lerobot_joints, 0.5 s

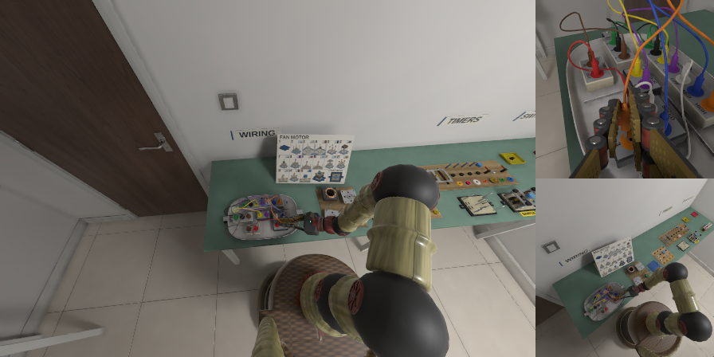R joints 27 -4 82 97 77 63 5, 358 104 80, 25 85 -46, 96 -28 0, 11. Torso joints 279. Base. Camera 46 187 938, 56 -2 -83, -3 -100 0
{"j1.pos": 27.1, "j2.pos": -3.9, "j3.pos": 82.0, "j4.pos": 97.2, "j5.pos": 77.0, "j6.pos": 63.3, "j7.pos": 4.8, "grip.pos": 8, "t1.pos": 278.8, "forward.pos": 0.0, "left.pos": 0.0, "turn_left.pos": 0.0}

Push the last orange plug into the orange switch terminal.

{"j1.pos": 26.7, "j2.pos": -3.5, "j3.pos": 81.6, "j4.pos": 96.5, "j5.pos": 77.1, "j6.pos": 63.2, "j7.pos": 5.5, "grip.pos": 7, "t1.pos": 278.8, "forward.pos": 0.0, "left.pos": 0.1, "turn_left.pos": 0.0}
